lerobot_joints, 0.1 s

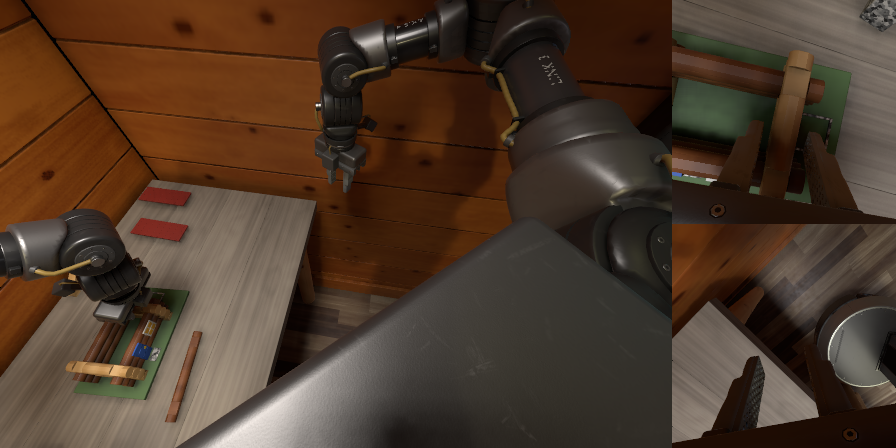R joints 103 39 -115 106 -72 6 45, 509 -298 1007, 0 0 -100, -94 -34 0, 36. L joints 90 17 -125 97 -70 -21 45, 535 249 879, 23 30 -93, 80 -60 0, 36. Torso joints 818. Base. Camera 112 -38 1503, 49 -31 -82, -53 -85 0
{"right_j1.pos": 103.2, "right_j2.pos": 39.5, "right_j3.pos": -114.6, "right_j4.pos": 105.7, "right_j5.pos": -71.8, "right_j6.pos": 5.6, "right_j7.pos": 45.3, "right_grip.pos": 33, "left_j1.pos": 89.7, "left_j2.pos": 17.4, "left_j3.pos": -125.4, "left_j4.pos": 97.1, "left_j5.pos": -70.1, "left_j6.pos": -20.7, "left_j7.pos": 44.7, "left_grip.pos": 33, "t1.pos": 818.2, "forward.pos": 0.0, "left.pos": 0.0, "turn_left.pos": 0.0}

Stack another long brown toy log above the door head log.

{"right_j1.pos": 103.2, "right_j2.pos": 39.5, "right_j3.pos": -114.6, "right_j4.pos": 105.7, "right_j5.pos": -71.8, "right_j6.pos": 5.6, "right_j7.pos": 45.3, "right_grip.pos": 33, "left_j1.pos": 90.6, "left_j2.pos": 17.7, "left_j3.pos": -125.1, "left_j4.pos": 98.3, "left_j5.pos": -70.8, "left_j6.pos": -20.3, "left_j7.pos": 45.4, "left_grip.pos": 33, "t1.pos": 818.3, "forward.pos": 0.1, "left.pos": 0.0, "turn_left.pos": 0.0}
